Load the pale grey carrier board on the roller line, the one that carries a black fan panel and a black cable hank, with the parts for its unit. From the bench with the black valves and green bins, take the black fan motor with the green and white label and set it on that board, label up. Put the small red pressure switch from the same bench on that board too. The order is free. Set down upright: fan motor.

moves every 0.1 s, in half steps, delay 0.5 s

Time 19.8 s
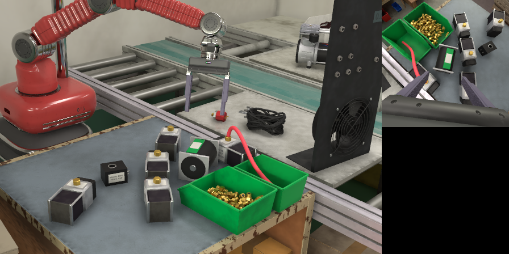C524 R516671646491593464403500524105

hold
R498516488
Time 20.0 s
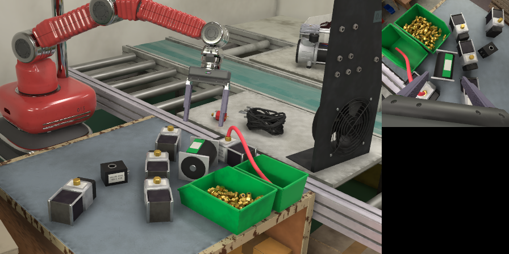C524 R515676638489593464404499528105

R496540475
R491566466
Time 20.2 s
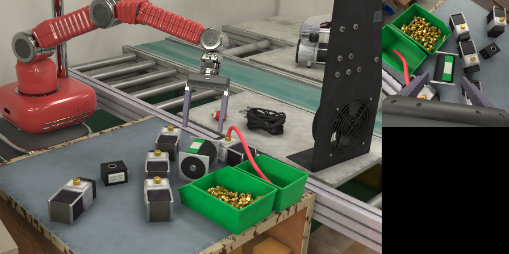C524 R515679636489593464404500529105

R489578465500502500500
R489584465
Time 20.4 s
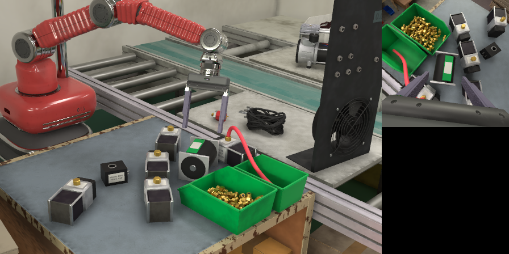C524 R515679636489592464404500529105

R492574471
R493554477
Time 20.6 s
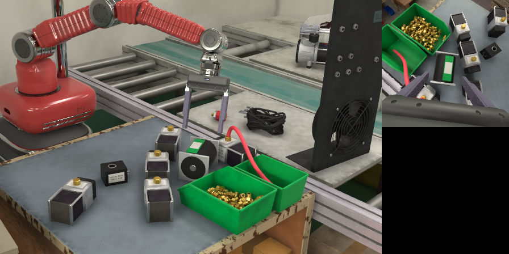C524 R515680635489592463404500529105

R493536483
R496518493
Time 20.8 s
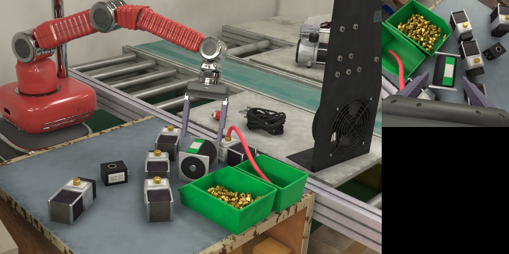C524 R514687632489592463404500529105

hold
hold
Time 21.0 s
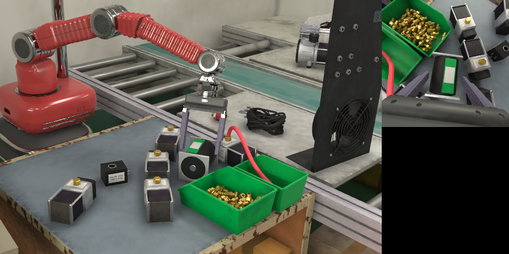C524 R513699627488593464405500530105

hold
R500496500500500500460
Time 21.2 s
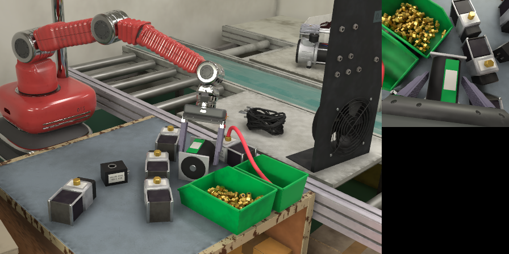C524 R512703625488592464405500530105

R500496500500500500460
R500498500500500500460
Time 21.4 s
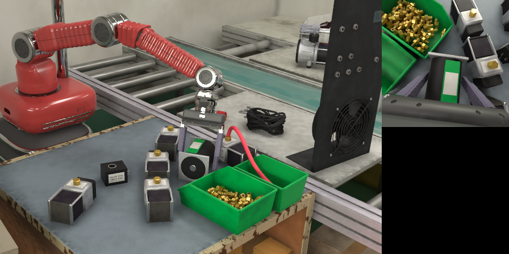C524 R511706624489592464404500530105

hold
hold
R498496501500500500460
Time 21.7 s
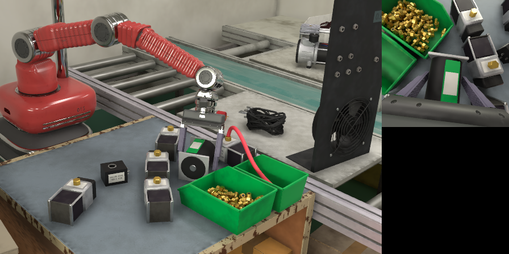C524 R512706624489592464404500530105

R498498501500500500490
R498498501500500500490
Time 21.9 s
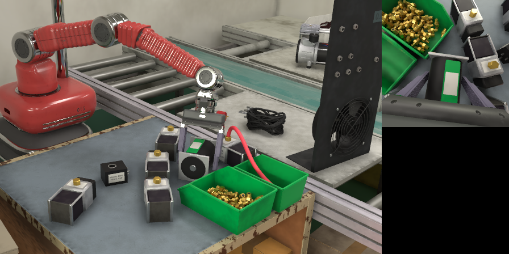C524 R512706624489592464404500530105

R498486501500500500490
R498464501
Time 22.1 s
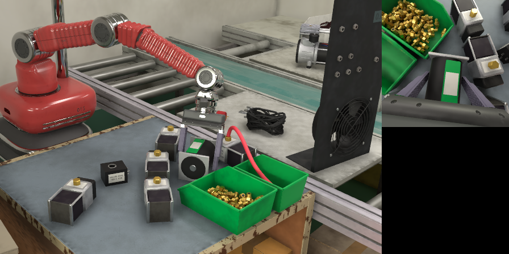C524 R512706624489592464404500529095

R498430501
R501394502
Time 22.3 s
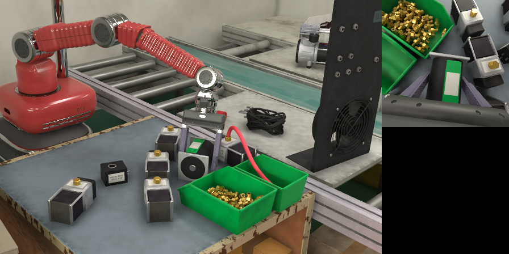C524 R512706624489592464404500529094

R500372504
R501368506499498498500
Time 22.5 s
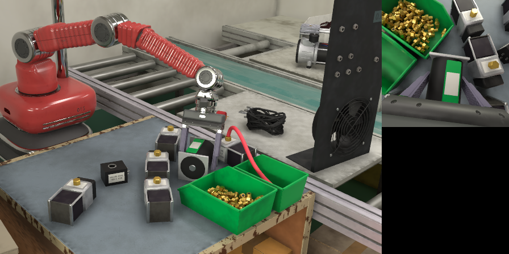C524 R512706624489592464404500529094

R505376518499494498500
R510388537500490500500
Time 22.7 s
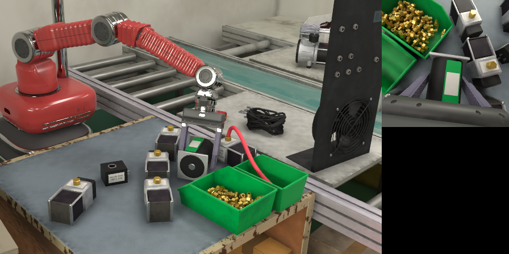C524 R511703624488593464404499529094

R519406562498484501500
R526432585498478501500
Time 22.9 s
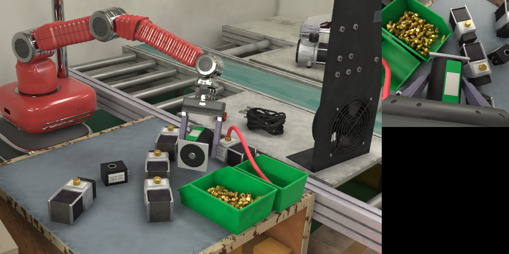C524 R511689624489593464404500529094

R532462601500472500500
R535482606500466500500
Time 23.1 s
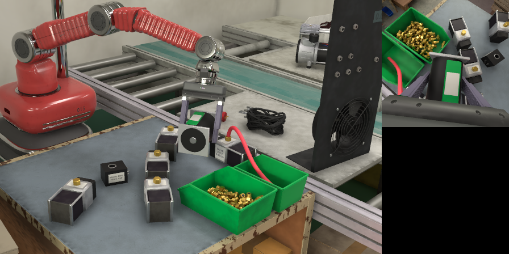C524 R511679625490593464404500528094

R536492608500464500500
R537496609502464499500
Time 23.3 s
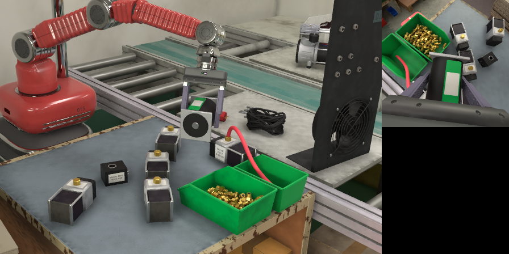C524 R513669629491593463403500524094

R536496608502464499500
R536496608500462500500
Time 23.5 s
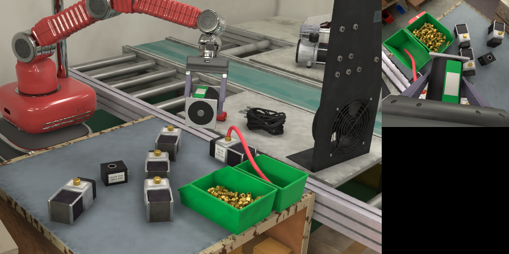C524 R516664639494592462401500515094

R535496610500462500500
R535496610502464499500
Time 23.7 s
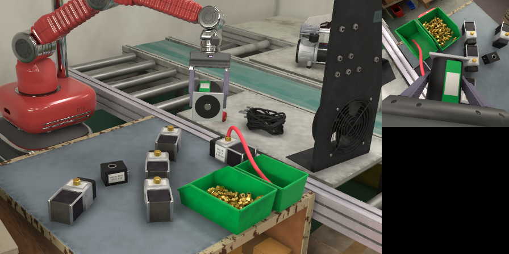C524 R520664650499592461400500502094

R537496609502464499500
R537498609500464500500
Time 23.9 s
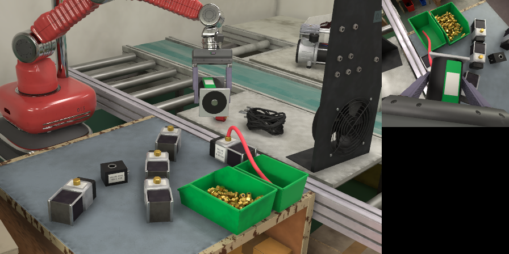C524 R524665662505592462401500488094

R534498609500462500500
R534496609500462500500
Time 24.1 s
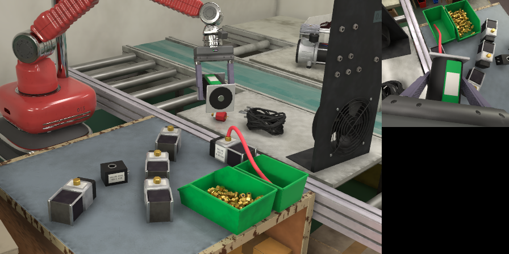C524 R528666673510592463403500474094

R535496610500464500500
R535496610500464500500
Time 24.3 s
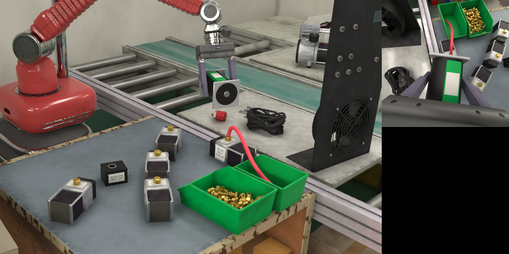C524 R533667687516592466409500458094

R535496610502462499500
R534498609502462499500
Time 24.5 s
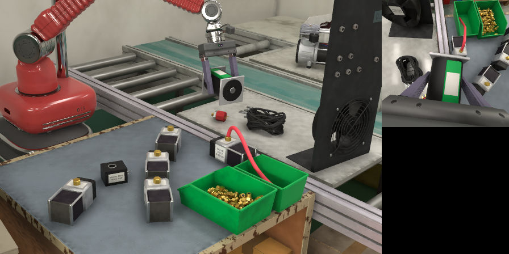C524 R537668699521592468416500446094

R535498610500464500500
R533496611500464500500
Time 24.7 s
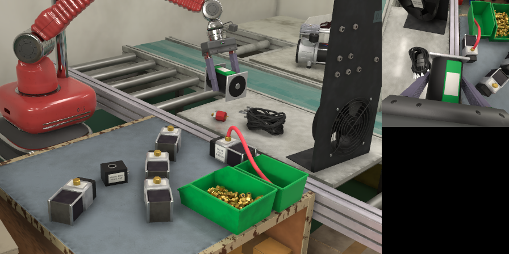C524 R540668708524592470422500437094

R532500610501464497500
R533508607501464497500
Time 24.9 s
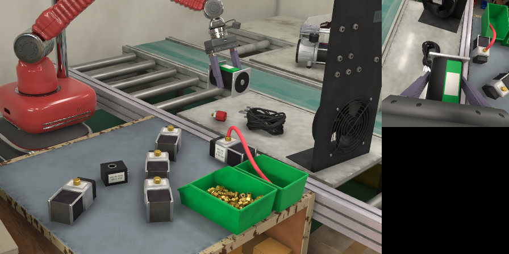C524 R543669719527592474431499427094

R529526600500470500500
R525548586500476500500
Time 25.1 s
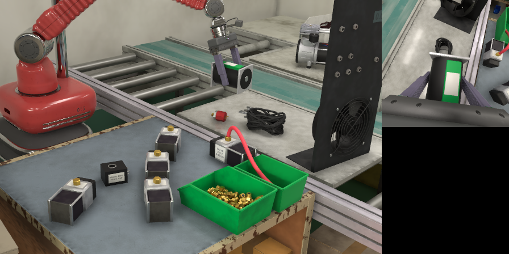C524 R547670731531593478442500418094

R519572562502482499500
R510588537502488499500
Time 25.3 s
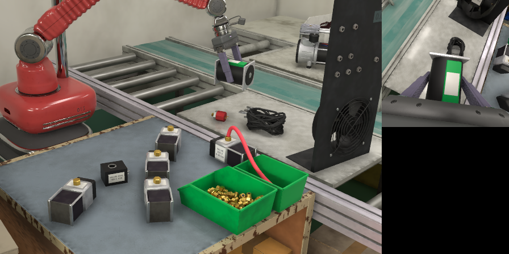C524 R551670743533593482454500411094

R504584516500492500500
R498564505
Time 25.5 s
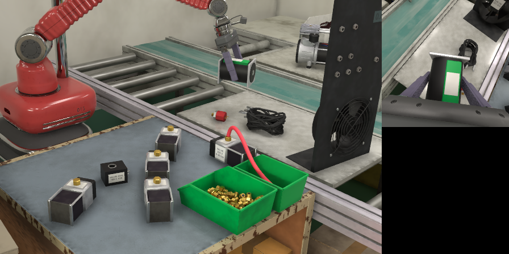C524 R555673754536592487466500406094

R497534499
R497508499
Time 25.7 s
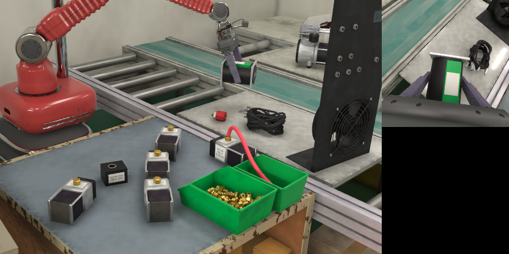C524 R558682764537593490475500403094

hold
hold
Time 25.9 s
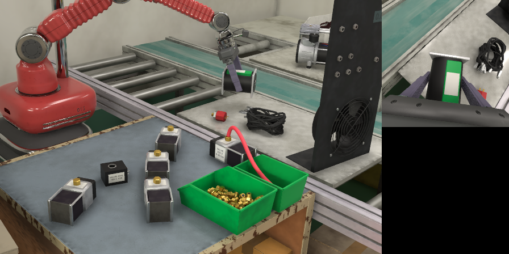C524 R558693766537593492478500402094

hold
hold
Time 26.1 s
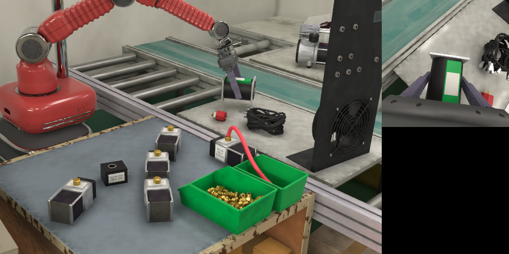C524 R558698766537593492479500402094

R497502499
R498514501
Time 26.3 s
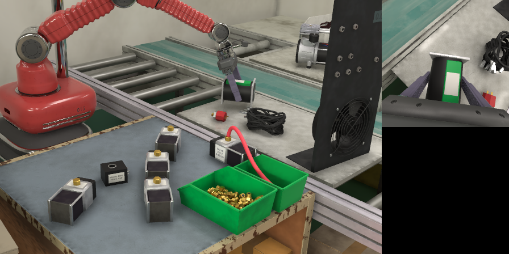C524 R558699766537593492478500402094

R498522501
R498514501
R497506499
hold
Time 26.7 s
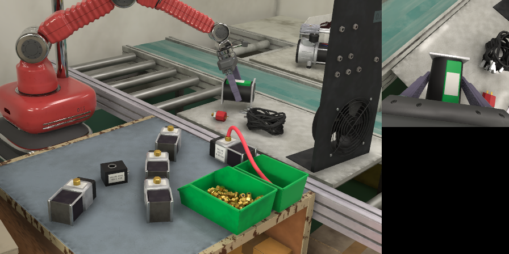C524 R558699766537593492478500402094

R498494501
hold
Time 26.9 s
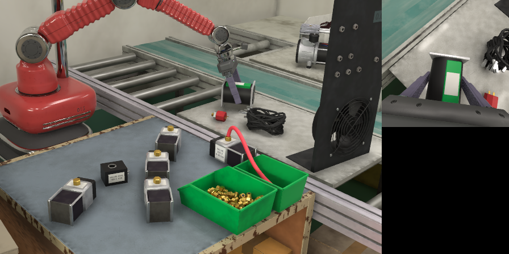C524 R558703766537593492478500402094

R500500500502500499534
hold
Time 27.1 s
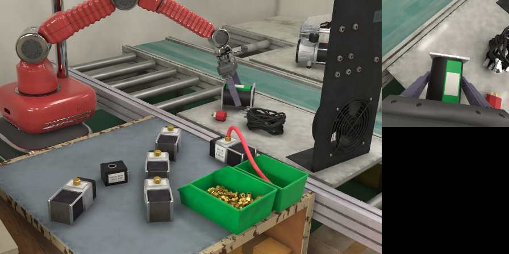C524 R558704766537593492478500402094

R500498500
R498496501
hold
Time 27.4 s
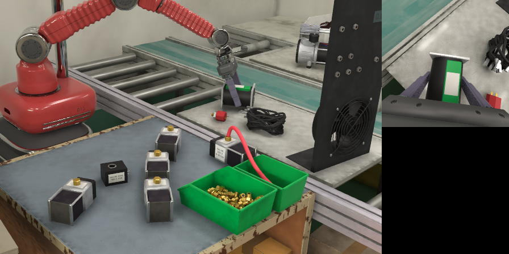C524 R558704766537593491478500402094

hold
hold
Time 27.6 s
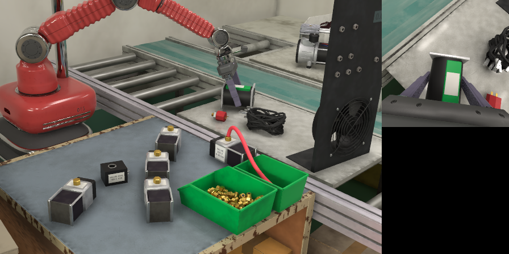C524 R558704766537593491478500402094

R492484502
R482462505
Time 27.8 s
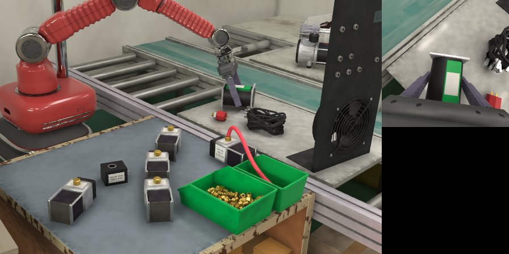C524 R559704766537592491478499402094

R472432508
R464410509
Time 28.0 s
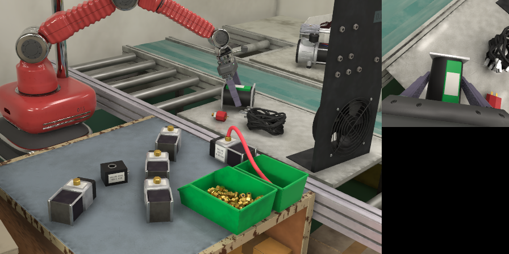C524 R559704766537592491478500402099

R460396510
R460396510
